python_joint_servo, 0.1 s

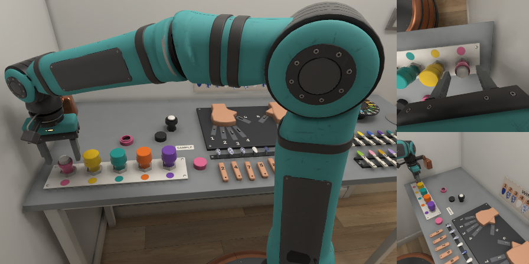R joints -73 6 104 0 71 53, 245 610 63, 0 0 -100, -34 94 0, 59. Camera -226 234 527, 81 3 -59, 8 -100 5
arm.servo_j([-1.277, 0.097, 1.810, -0.002, 1.234, 0.928])
arm.gripper.move(0.059)

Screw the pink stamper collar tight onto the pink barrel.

arm.servo_j([-1.271, 0.084, 1.779, -0.001, 1.278, 0.922])
